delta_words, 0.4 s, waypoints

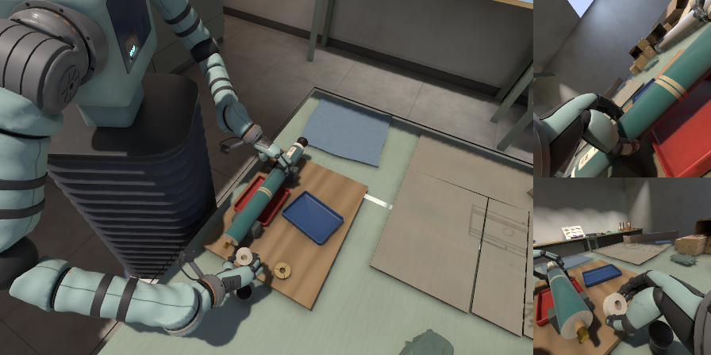R -31 677 303, 6 62 78, 100 -3 -5, 32, tips 12 17 104, 18 62 105, 4 61 105. L 58 682 572, 37 91 -21, -78 42 46, 38, tips 13 -14 105, 17 -64 105, 4 -65 105. Base. Camera 753, 2 78 63, 100 -3 0

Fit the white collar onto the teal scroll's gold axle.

R left 20 near 5 tipaway 13 cw 10 tipleft 4 close 15t503523494i499486497m501493498 L away 1 tipaway 0 close 15t505460485i500528491m500515495 B500499500
